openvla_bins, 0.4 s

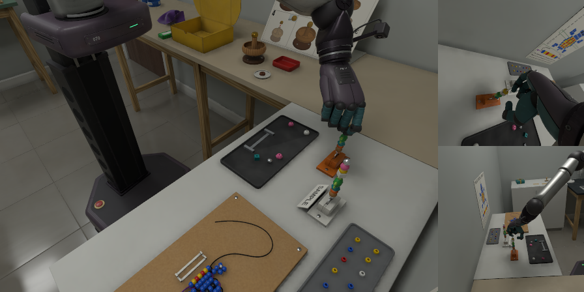R 258 -40 560, 4 74 68, 13 67 -73, 13, tips 18 27 107, 17 67 108, 7 44 74, -10 40 65, -22 38 59. Camera 477, -4 -73 -68

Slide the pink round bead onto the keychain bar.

107 106 192 129 141 139 35 128 128 128 128 128 128 128 128 128 128 128 128 128 129 129
